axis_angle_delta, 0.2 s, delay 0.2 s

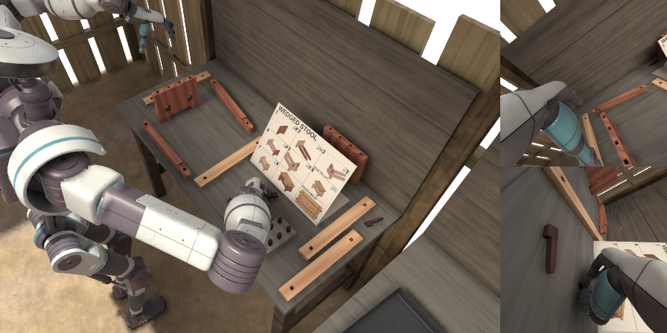R 624 -310 5, 50 -24 -84, 45 89 2, 0, tips 24 47 133, 27 73 135, 9 55 81. L 583 360 401, 0 1 -100, -100 0 0, 119, tips 21 14 152, 30 -130 154, 6 -130 154. Base. Camera 53 -946 1323, 37 48 -79, 79 -61 0

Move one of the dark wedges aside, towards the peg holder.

right position: 0.0 0.0 -0.2; rotation: 0.68 0.31 0.66 0.6; gripper: 0.0; thumb: 0.0 -0.1 0.0; index: 0.0 0.1 0.0; middle: 0.0 0.0 0.0
left position: 0.0 0.0 0.0
base: 0.0 0.0 0.0
